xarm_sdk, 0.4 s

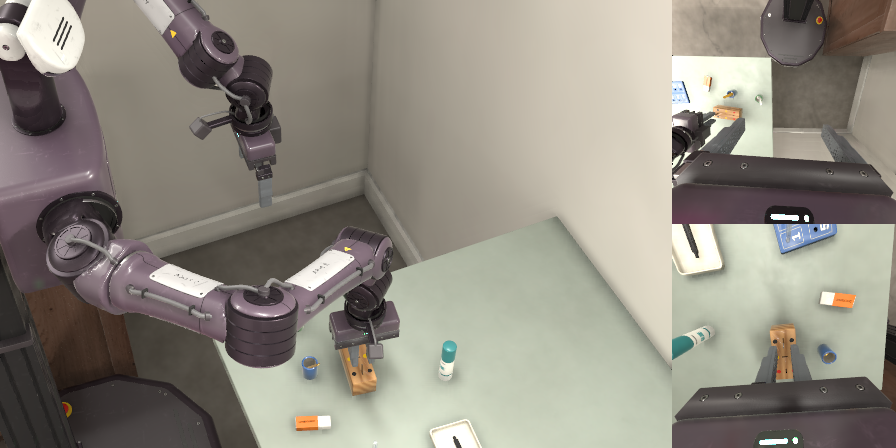R 481 -298 90, 0 0 -100, -100 8 0, 18. L 374 -42 332, 0 0 -100, 0 100 0, 110. Camera 78 -1252 1652, 22 61 -76, 94 -33 1
right.set_servo_cartesian([481.1, -297.6, 89.7, 179.7, 0.0, -94.8])
right.set_gripper_position(143)
left.set_servo_cartesian([374.0, -42.3, 331.7, 179.9, -0.1, -180.0])
left.set_gripper_position(850)

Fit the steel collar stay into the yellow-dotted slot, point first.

right.set_servo_cartesian([481.8, -297.6, 83.9, 179.8, 0.1, -94.9])
left.set_servo_cartesian([373.7, -42.1, 331.7, 179.9, -0.1, -180.0])
